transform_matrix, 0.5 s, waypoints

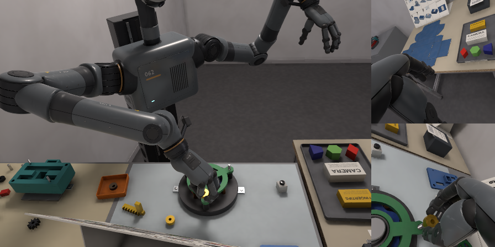R 538 -140 98, 1 0 -100, 96 28 0, 19, tips 17 30 123, 25 65 124, 6 65 124, -14 43 56. L 371 504 280, 0 0 -100, -100 0 0, 96, tips 17 13 122, 29 -106 123, 6 -107 125, -18 -107 121. Base. Camera 935 -371 663, -72 37 -58, 53 84 -12
right matrix: -0.285 0.959 0.005 0.538 0.959 0.285 -0.004 -0.140 -0.006 0.004 -1.000 0.098; gripper: 0.019; thumb: 0.017 0.030 0.123; index: 0.025 0.065 0.124; middle: 0.006 0.065 0.124; ring: -0.014 0.043 0.056
left matrix: -0.001 -1.000 0.000 0.371 -1.000 0.001 -0.001 0.504 0.001 0.000 -1.000 0.280; gripper: 0.096; thumb: 0.017 0.013 0.122; index: 0.029 -0.106 0.123; middle: 0.006 -0.107 0.125; ring: -0.018 -0.107 0.121
base: 0.000 0.000 0.000

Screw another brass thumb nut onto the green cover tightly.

right matrix: -0.299 0.954 0.010 0.538 0.954 0.299 0.005 -0.140 0.002 0.011 -1.000 0.093; gripper: 0.003; thumb: 0.019 0.043 0.119; index: 0.025 0.059 0.123; middle: 0.006 0.059 0.121; ring: -0.013 0.042 0.057
left matrix: 0.000 -1.000 0.000 0.371 -1.000 0.000 0.000 0.504 0.000 0.000 -1.000 0.281
